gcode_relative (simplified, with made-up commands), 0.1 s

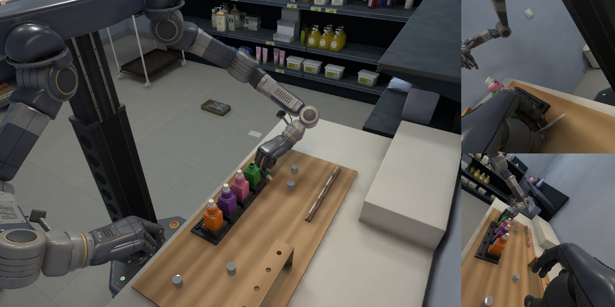R 465 -346 231, 12 32 -94, 32 88 34, 36, tips 15 22 124, 24 72 125, 6 72 125, -10 40 66, -22 40 59. L 440 190 26, -15 -30 -94, 42 84 -34, 0, tips 15 -41 124, 24 -54 125, 6 -55 125, -9 -40 63, -21 -40 57. Base. Camera 859 -578 803, -45 63 -63, 84 55 -5

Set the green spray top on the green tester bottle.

T1 G91 G1 X0.0 Y0.0 Z0.0 A0.0 B0.0 C0.0 S35.4
T2 G91 G1 X0.1 Y1.3 Z12.2 A0.0 B0.1 C0.5 S0.0
T2 M100 (little) 0.8 -0.6 -1.2
